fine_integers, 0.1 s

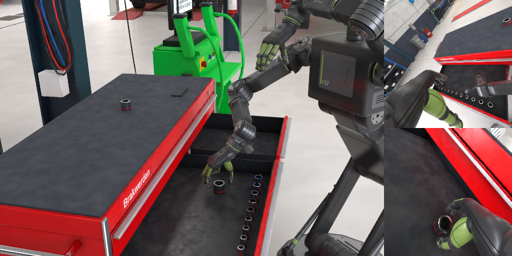R 512 -148 764, 0 -1 -100, 96 -29 0, 65, tips 15 7 124, 24 87 125, 6 87 125, -10 41 65, -21 39 60. L 359 -46 1221, 0 0 -100, -100 0 0, 96, tips 15 12 123, 21 -106 124, 4 -106 125, -13 -107 122, -28 -104 102. Camera 1309 1098 1606, -45 -81 -38, -87 49 -3
51238,-14769,76408,25195,18625,-105,6523,1518,670,12441,2379,8720,12519,627,8667,12485,-1020,4073,6526,-2130,3883,5954,35856,-4609,122072,22216,-22205,-36,9600,1503,1196,12309,2112,-10564,12424,399,-10617,12530,-1257,-10691,12154,-2816,-10435,10223

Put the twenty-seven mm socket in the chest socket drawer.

51325,-14840,81383,25287,18523,-110,6613,1525,605,12439,2375,8772,12516,623,8709,12486,-1020,3972,6623,-2156,3954,5911,35830,-4600,122082,22221,-22206,-10,9600,1503,1196,12309,2112,-10564,12424,399,-10617,12530,-1257,-10691,12154,-2816,-10435,10223
